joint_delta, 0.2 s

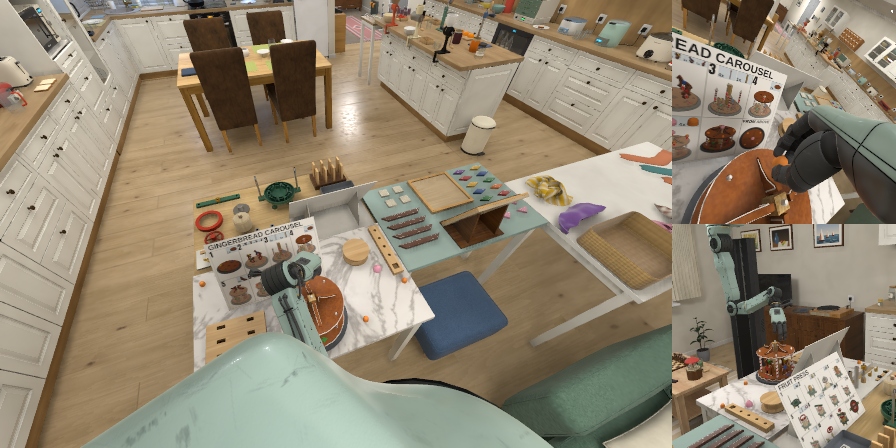R joints -81 3 110 -28 -88 44, 240 464 248, 1 0 -100, 85 52 1, 12, tips 20 39 149, 31 70 150, 8 71 150, -14 52 67. Torso joints 842. Base. Head 54 50. Camera 75 62 1038, 38 52 -77, 81 -59 0

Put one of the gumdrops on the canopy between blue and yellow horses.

R442509454492516546488t501511497i499494498m500495498r500500500 B500500500
